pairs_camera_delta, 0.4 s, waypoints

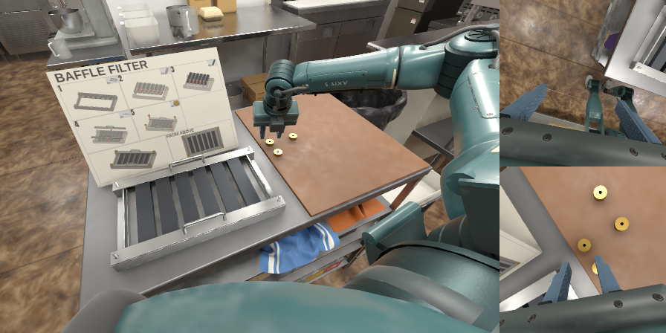R 62 -96 657, -2 41 91, 100 -5 5, 38. L -394 140 213, -1 70 72, 87 -36 35, 110. Base. Head -30 46. Camera 489, 0 -69 -72

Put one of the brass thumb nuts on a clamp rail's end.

R: position x=+50 y=-80 z=+99 rotation rx=+0.5 ry=-18.1 rz=-18.4 | L: position x=+0 y=+0 z=+0
